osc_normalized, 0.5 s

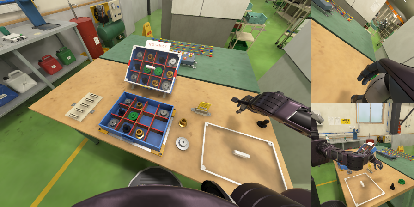R 421 -420 106, 9 -7 -99, 78 -61 11, 28, tips 13 19 105, 20 60 105, 5 60 105, -8 34 55, -18 33 50. Base. Head 0 52. Camera 125 -3 528, 62 0 -79, 0 -100 0

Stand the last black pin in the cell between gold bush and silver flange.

[-0.154, -0.708, -0.043, 0.011, 0.002, -0.331, 0.31, 0.000, 0.000, 0.000, 0.000, 0.000, 0.000, 0.000, 0.000, 0.000, 0.000, 0.000, 0.000, 0.000, 0.000, 0.000, 0.000, 0.000, 0.000, 0.000, 0.000]
